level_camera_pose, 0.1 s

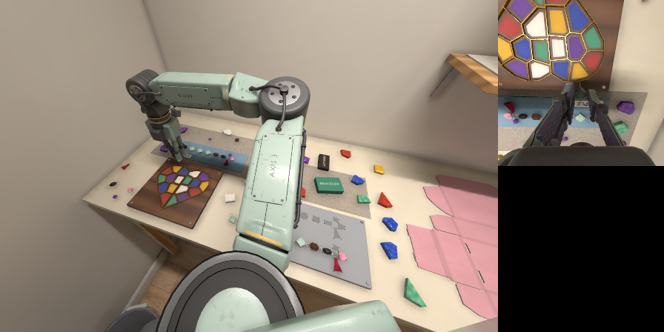R -268 447 457, -1 100 2, -96 -1 29, 22. Base. Head -11 49. Camera 1290, 0 75 66, 100 0 0
R433612364499600502404499529022 B500500500 E500500

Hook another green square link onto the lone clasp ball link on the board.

R446612357500600500413500550019
